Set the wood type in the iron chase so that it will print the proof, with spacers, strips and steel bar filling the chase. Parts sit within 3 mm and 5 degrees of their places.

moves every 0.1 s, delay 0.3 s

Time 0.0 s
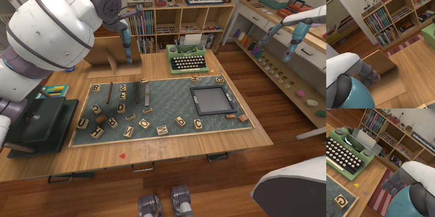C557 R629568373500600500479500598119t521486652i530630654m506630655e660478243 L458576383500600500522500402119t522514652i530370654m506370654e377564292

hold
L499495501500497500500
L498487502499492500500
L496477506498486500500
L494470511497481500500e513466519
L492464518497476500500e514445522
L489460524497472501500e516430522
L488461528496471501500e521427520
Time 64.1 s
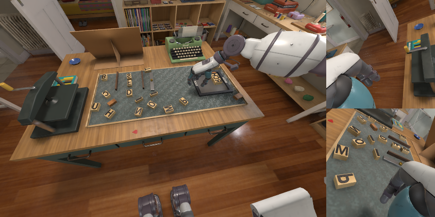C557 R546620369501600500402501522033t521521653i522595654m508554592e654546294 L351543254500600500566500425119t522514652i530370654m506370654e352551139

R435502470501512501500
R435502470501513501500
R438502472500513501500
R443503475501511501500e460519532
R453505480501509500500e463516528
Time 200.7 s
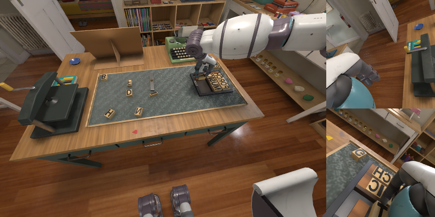C557 R568622393499600501599501516028t521525653i522590655m509556578e626531323 L351543254500600500566500425119t522514652i530370654m506370654e352551139

R499505501
R499509502
R499513502
R499515502
R500515501500500502500
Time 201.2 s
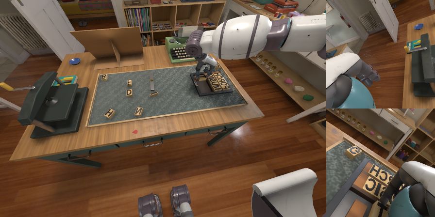C557 R568623393500600500599500515028t521525653i522590655m509556578e625532324 L351543254500600500566500425119t522514652i530370654m506370654e352551139

R501512502500500504500
R501506505
R500503508
R498501510e494498504
R498501511e491497506
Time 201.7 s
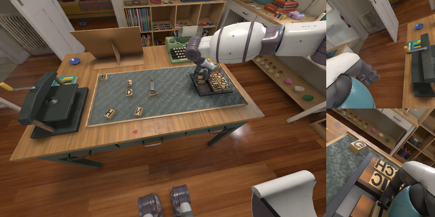C557 R568630394497600500599503515028t521525653i522590655m509556578e625535324 L351543254500600500566500425119t522514652i530370654m506370654e352551139

R498500511
R499501510
R499501507
R499501504
hold
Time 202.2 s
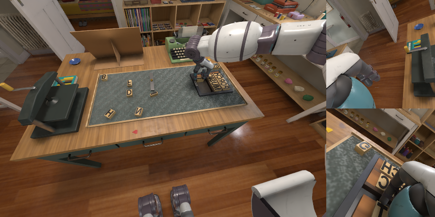C557 R567631400497600499599503515028t521525653i522590655m509556578e622535326 L351543254500600500566500425119t522514652i530370654m506370654e352551139

R500501501
hold
hold
hold
Rt501506499i501494499
Rt500501500i500499500
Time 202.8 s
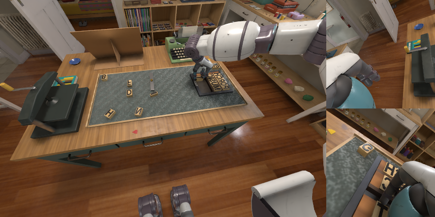C557 R567631401496600500599504515029t520525653i522591655m509556578e621535327 L351543254500600500566500425119t522514652i530370654m506370654e352551139

Rt500499500i500501500
hold
Rt500499500i500501500
Rt500498500
Rt500497500i500502500
Rt500497500
hold
Rt501497500
R500498500
R500494500
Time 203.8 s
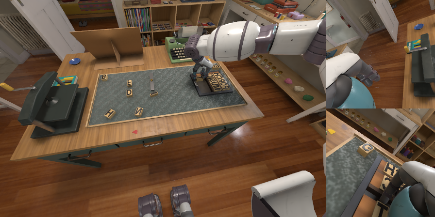C557 R567631401497600500599503515033t520522652i522594655m509556578e621535327 L351543254500600500566500425119t522514652i530370654m506370654e352551139

R500488500500501499500t500500501m500499503
R499483500500501497500t500501501m500498508
R494481497500499497500i500501500m500498509
R485484493500497498500m500499509
R474488486500495499500m500500507e492492505
R463492480500493499500e487494508
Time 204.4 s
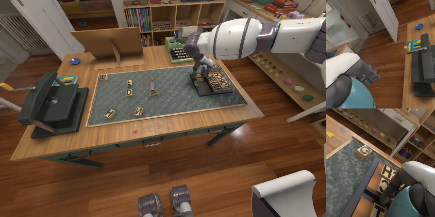C557 R566626401499600500599501514034t521520653i522594655m509554584e621533327 L351543254500600500566500425119t522514652i530370654m506370654e352551139

R453494474500491500500e483495510
R444496470500489500500e477498513
R440498468499489500500m500500501e472498515
R439498467499488500500e468499516
R439498467499488500500e465499516
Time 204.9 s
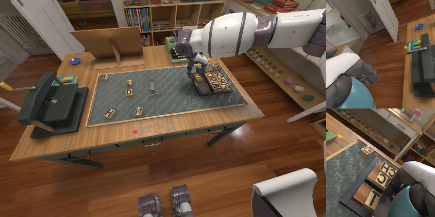C557 R549620392500600501597500526034t521521653i522595655m509554592e614530331 L351543254500600500566500425119t522514652i530370654m506370654e352551139

R439500466499488500500e463501516
R439499467500489501500e457501516
R439499467500489500500e456502515
R439499468499489500500e452503514
R439500467499488500500e451503512
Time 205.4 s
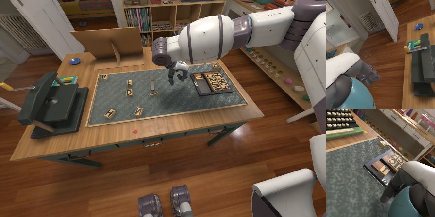C557 R518620375500600500589499545034t521521653i522595655m509554593e595530339 L351543254500600500566500425119t522514652i530370654m506370654e352551139

R440501467499488501500e446490510
R440500467500488501500e440483507
R439501467500488500500e440490505
R439500467499488500500e441499502
R440503467499489500500e444505500
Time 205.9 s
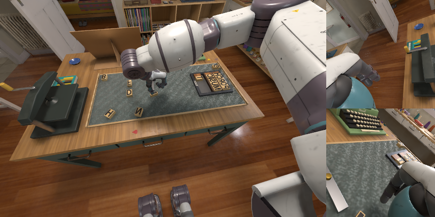C557 R487619359500600500578500562034t521521653i522595655m509554593e568527345 L351543254500600500566500425119t522514652i530370654m506370654e352550139

R439500468500489501500e445504497
R439502467500488501500e444505494
R439502467500488501500e444505491
R442503468500489501500e447505489
R448503471500490501500e453509488
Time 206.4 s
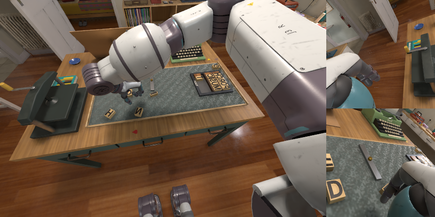C557 R455620342501600500564500577034t521521653i522595655m509554593e538528345 L351543254500600500566500425119t522514652i530370654m506370654e352551139

R457505476500491501500e465521490
R468506483500493501500e478531493
R480507490e489527496
R492504496e496515498
R498501499
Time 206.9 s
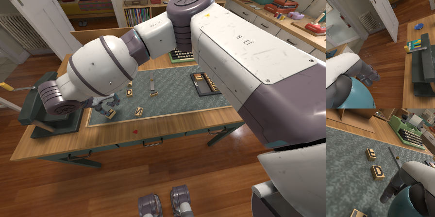C557 R429622328501600500549500587034t521521653i522595655m509554593e517536340 L351543254500600500566500425119t522514652i530370654m506370654e352551139

hold
hold
R498506506500499500500t501498500i500502500e502512500
R495512511500498500500t501497500i500503500e505525500
R496516510t500497500e505529499
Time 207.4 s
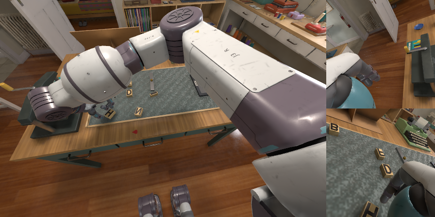C557 R425623326500600500548500588034t521521653i522595655m509554593e515540339 L351543254500600500566500425119t522514652i530370654m506370654e352551139

R498515505e503524498
R500513500e502520498
R500512499e502518498
Re502512499
R500502500
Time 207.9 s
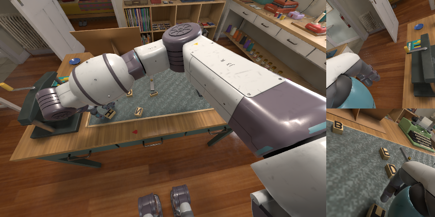C557 R424630329500600500546500589038t521518653i522598655m509554593e517552338 L351543254500600500566500425119t522514652i530370654m506370654e352551139

hold
hold
Rt500503500i500498500
Rt500506500i500495500
hold
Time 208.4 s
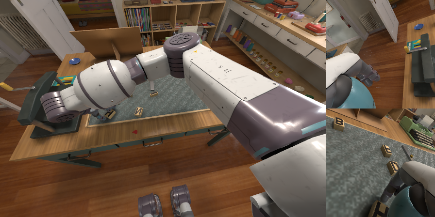C557 R424632329500600500546500589037t521518653i522598655m509554593e517555338 L351543254500600500566500425119t522514652i530370654m506370654e352551139

Rt500505500i500495500
Rt500504500i500495500
Rt500504500i500495500
Rt500501500i500498500
Rt501506499i501494499m500500497
Rt501510498i501489498m500499496
Rt501511498
Rt501513498i502487498m500500496
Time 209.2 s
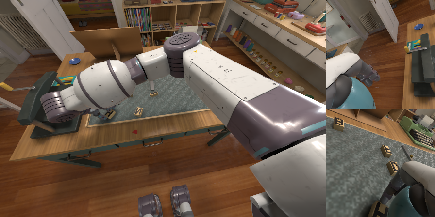C557 R424632329500600500546500589028t521524654i522592655m509554592e517555338 L351543254500600500566500425119t522514652i530370654m506370654e352551139

R500497500m500500496
R500492500m500500496
R500484500m500500496
R501478501e502486503
R509478505500502500500i501488498m500500496e508476506
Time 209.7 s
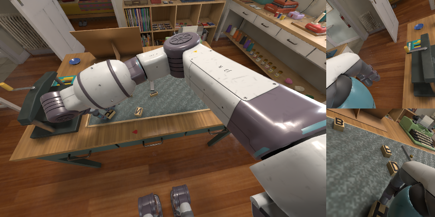C557 R424630329500600500546500589026t522525653i522590655m509553586e518554338 L351543254500600500566500425119t522514652i530370654m506370654e352551139

R520482509500504500500e513467508
R533487515500506499500m500501497e522460510
R544490520499508499500e533467511
R554493525499510500500e548483512
R560496527499512500500m500501499e556494511
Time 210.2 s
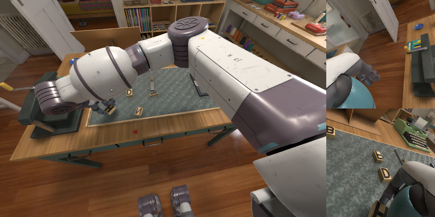C557 R431621332500600501550499586026t522525653i522590655m509554581e523541341 L351543254500600500566500425119t522514652i530370654m506370654e352551139

R563498528499512499500e555489508
R562498528500512499500e549464505
R562498528500512499500e545457501
R562497528500512499500e550471499
R562497529499512499500e554487497
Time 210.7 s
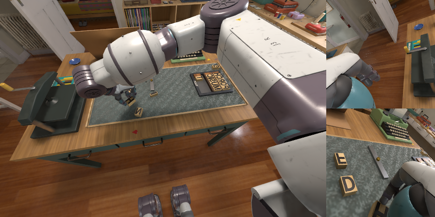C557 R461619345499600500566500575027t522525653i522590655m509555579e548531346 L351543254500600500566500425119t522514652i530370654m506370654e352551139

R563501528499512499500e557499496
R562499529500512500500e556498493
R562502527500511499500e554499490
R561497529500511499500e552495488 Le501496498
R562500528500512499500e550496486
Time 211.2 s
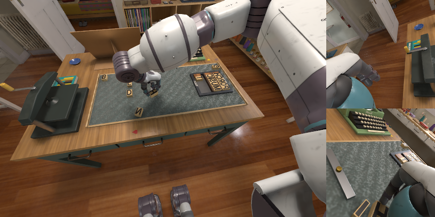C557 R493618359499600500580501560027t522525653i522590655m509555579e576523344 L351542254500600500566500425119t522514652i530370654m506370654e352550139

R563504527500512499500e548502485
R561498529501512500500e545498483
R562502528500512500500e543500482
R562502528500511500500e541501481
R562501528501511499500e535501482
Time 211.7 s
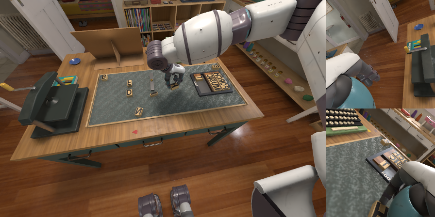C557 R524619374500600500591500542027t522525653i522590655m509555579e602523336 L351543254500600500566500425119t522514652i530370654m506370654e352551139

R561502527501511499500e532503483 Le499503502
R555502526501511499500e526503485
R549504523500510500500e520504488
R538505518500507500500
R528507512501505499500
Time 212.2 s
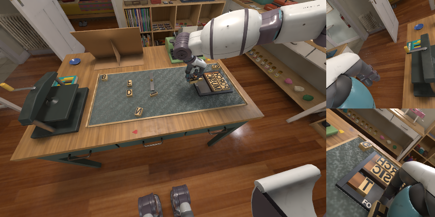C557 R555620387500600500597500523027t522525653i522590655m509555579e620524327 L351543254500600500566500425119t522514652i530370654m506370654e352551139

R514505506
hold
R500500500500500500500
hold
hold
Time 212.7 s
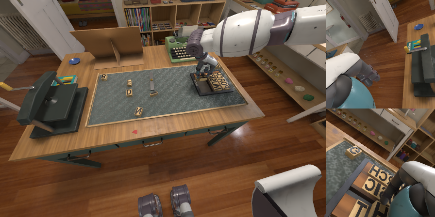C557 R568621392500600500599500516027t522525653i522590655m509555579e624525324 L351542254500600500566500425119t522514652i530370654m506370654e352551140

R499504499
R498508499
R499513499
R500515500
R501515501500501501500e499505501
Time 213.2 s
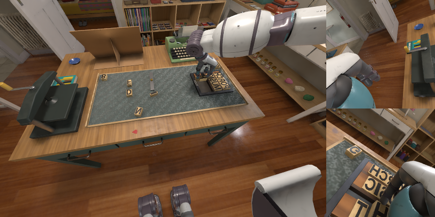C557 R568623392500600500599500516027t522525653i522590655m509555579e624526324 L351542254500600500566500425119t522514652i530370654m506370654e352551140

R501512502500501503500e500503500
R501508503500500503500
R500506502
R500503501500500501500
hold
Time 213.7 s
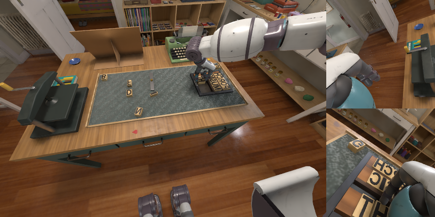C557 R568630393497600500599503515027t522525653i522590655m509555579e624529325 L351543254500600500566500425119t522514652i530370654m506370654e352551139

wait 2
Rt501506499i501494499
Rt499500500i500499500
Rt500499500i500501500
Rt500499500
Rt500499500i500501500
Rt500499500i500501500
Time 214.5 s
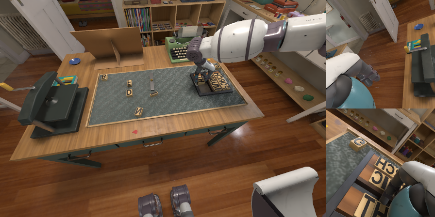C557 R568631393496600500599504515030t521524653i522592655m509555579e624529325 L351543254500600500566500425119t522514652i530370654m506370654e352551140

Rt500496500i499503500
hold
Rt501496500i500502500
hold
R500498500
R500493500
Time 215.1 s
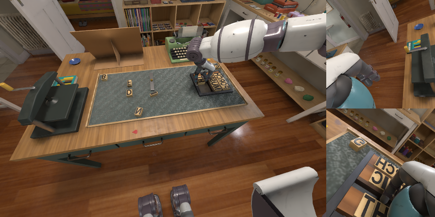C557 R568631393496600500599504515035t521520653i521595655m509555579e624529325 L351543254500600500566500425119t522514652i530370654m506370654e352551140

R500487500500500499500m500499503
R499483500500500497500t500501500m500500507
R502482504500500496500m500500507
R508483511500501498500m500500508
R518487520500502499500m500500507e502493498
R526491528500503500500m500499506e501496499
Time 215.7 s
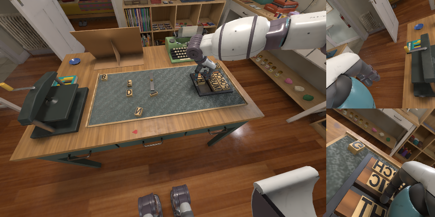C557 R568626393499600500599501515035t522520653i521595655m509555584e624527325 L351543254500600500566500425119t522514652i530370654m506370654e352551140

R532495535500504500500m500500503e498497501
R537497541500505500500e497501502
R540499544501506500500e493502505
R542502545501506499500
R539501544501505499500
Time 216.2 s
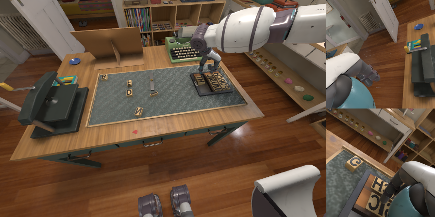C557 R579621406500600499599500510034t522520653i521595655m509554593e623526325 L351543254500600500566500425119t522514652i530370654m506370654e352551139

R535504539501504499500
R529506532502503500500
R522509525502503500500e487508508
R515509516
hold
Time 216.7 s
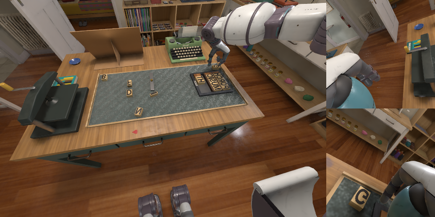C557 R599621427500600499600500501034t522520653i521596655m509554593e617530329 L351543254500600500566500425119t522514652i530370654m506370654e352551139

hold
hold
R500500500
R501501501t500498500i500502500
R503506505i500503500
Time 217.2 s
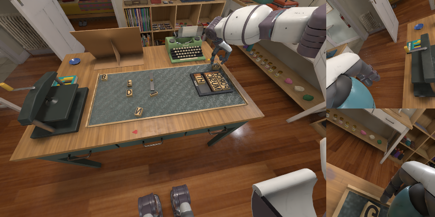C557 R604624433500600500600500499034t522520653i521596655m509554593e615532331 L351543254500600500566500425119t522514652i530370654m506370654e352551139

R505510508
R504514507i500501500
R502515503
R500514500
R500511499t499499500
